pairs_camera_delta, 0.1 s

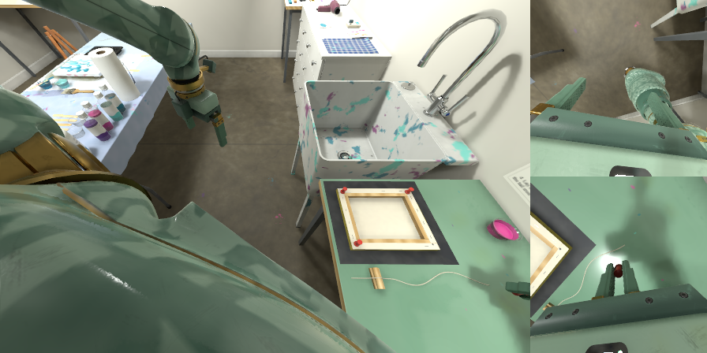R 573 257 395, 11 42 90, 84 44 -31, 15. L -160 -120 480, 0 55 84, 82 48 -31, 110. Base. Head 35 57. Camera 561, 0 -55 -84

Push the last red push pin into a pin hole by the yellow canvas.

R: position x=-35 y=-28 z=+32 rotation rx=+0.2 ry=-3.8 rz=-5.3 grip=-15 | L: position x=+0 y=+0 z=+0 | base forward=+0 left=+0 turn_left=+0.0
